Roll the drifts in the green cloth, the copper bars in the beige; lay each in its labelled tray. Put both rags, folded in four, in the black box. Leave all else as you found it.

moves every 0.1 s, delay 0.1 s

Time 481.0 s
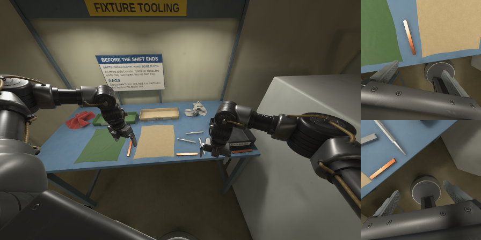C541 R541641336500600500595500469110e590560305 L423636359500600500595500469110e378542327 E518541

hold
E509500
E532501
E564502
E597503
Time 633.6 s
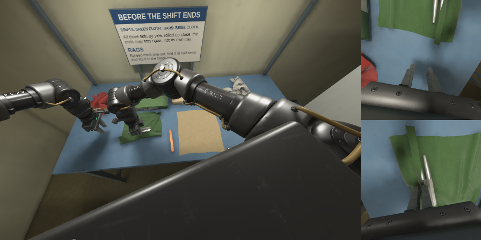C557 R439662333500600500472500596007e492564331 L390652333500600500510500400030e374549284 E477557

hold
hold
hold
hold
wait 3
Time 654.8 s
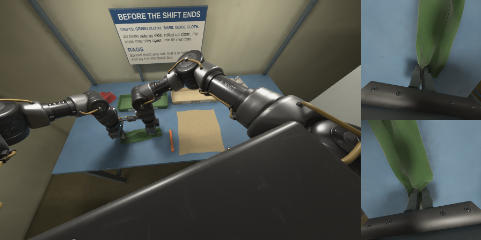C557 R459666335500600498485502599008e510565345 L415666328501600497515497401007e383563290 E477557

R500494500500501500500 L499495501
R500492500501502500500 L499493502501501500495
R500491499501501500495 L500492501
R500491499501501500500 L500491501501501500500
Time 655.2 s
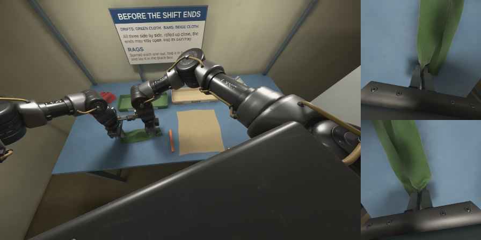C557 R459663335500600499487501599005e511563345 L415663329501600499514499401004e382561289 E477557

R500491499 L499491502501502500500
R500491499500501500500 L499491502
R500492499500501500500 L500492501
R501495500 L500495501
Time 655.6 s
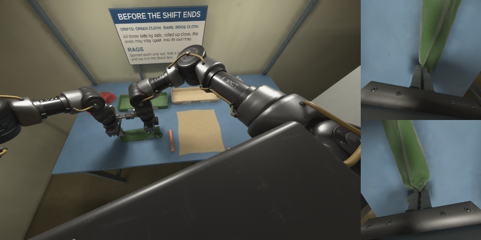C557 R459659335500600500489500599004e511561346 L414659330501600500512499401003e382559289 E477557

L500498500
Le501496501
hold
hold
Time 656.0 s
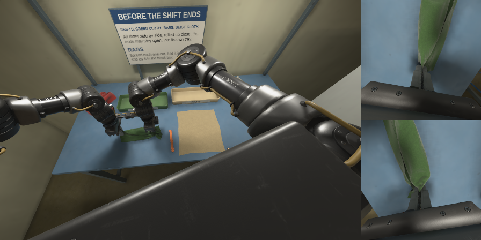C557 R459659335500600500489500599004e511561346 L414659330501600499512499401003e382558289 E477557

L500500500
hold
R500499499
hold
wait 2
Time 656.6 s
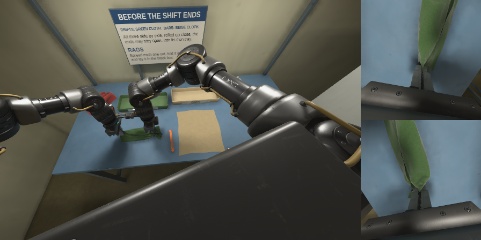C557 R459659335500600500489500599004e511561346 L414659330501600499512499401003e382558289 E477557

B504500500
B515500500
B530500500
L499502503500501500500 B543500500
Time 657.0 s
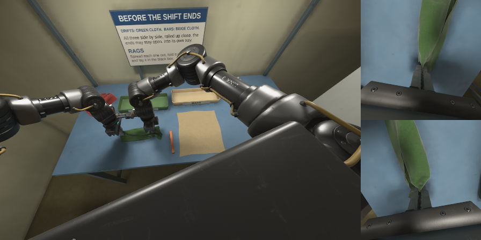C557 R459658336500600500489500599004e510561348 L414658331500600500512500401003e381558291 E477557

L498503505 B549500500
B549500500
B542500500
B530500500
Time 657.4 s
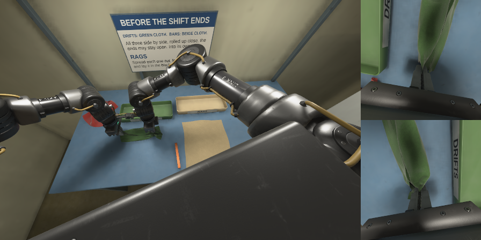C557 R460660334501600499489501599004e512561344 L415660329501600499511499401003e383558287 E477557

B514500500
hold
hold
R501497497501500501500
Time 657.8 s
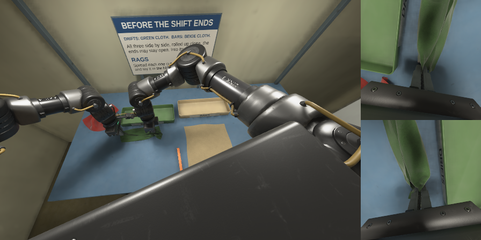C557 R459659335500600500489500599004e511561346 L414659330500600500511500401003e382558289 E477557

R500500500
hold
hold
hold
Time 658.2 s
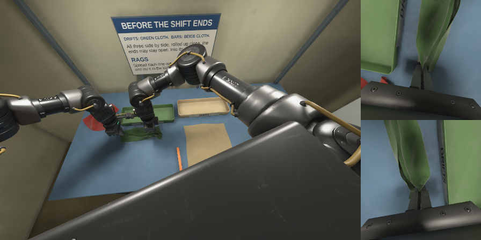C557 R460659334500600500489500599004e512561345 L414659329501600500511500401003e382558288 E477557

hold
hold
hold
hold
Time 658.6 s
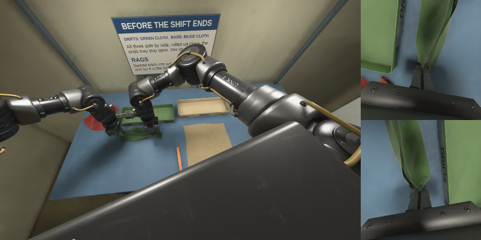C557 R459659335500600500489500599004e511561346 L414659330500600500511500401003e382558289 E477557

hold
hold
hold
hold
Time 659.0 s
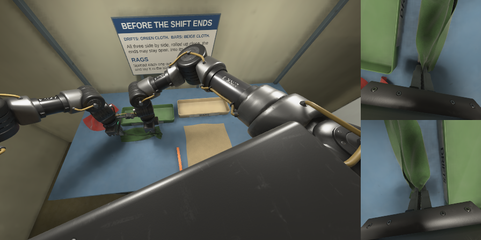C557 R459659335500600500489500599004e511561346 L414659330500600500511500401003e382558289 E477557

hold
R502495500501500500500 L502495500501500500500
R505490500503501500500 L504490501503501500500
R506487500503501501500 L506487501504501501500
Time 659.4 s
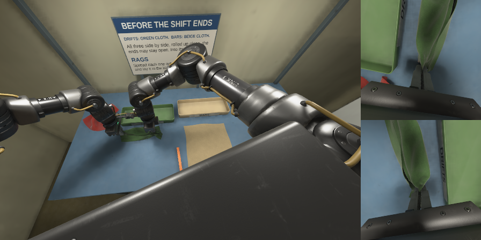C557 R460657334500600502489498599004e512559346 L415657330500600502511502401003e381557288 E477557

R506487499503501501500 L506487500503501501500
R506486500503501500500 L506487501503501500500
R506487501503501500500 L505487503503501500500
R505488504503500500500 L505488505503500500500
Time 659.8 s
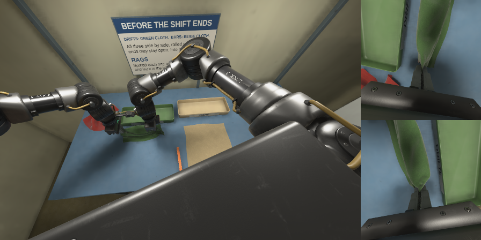C557 R462652335499600506491494599004e514555348 L417652331500600507509507401003e380553288 E477557

R506489508504500500500 L506489508503500500500
R507489510503500500500 L506489510503500501500
R507489510503500500500 L506489510503500501500
R507488510503500500500 L506489510503500500500
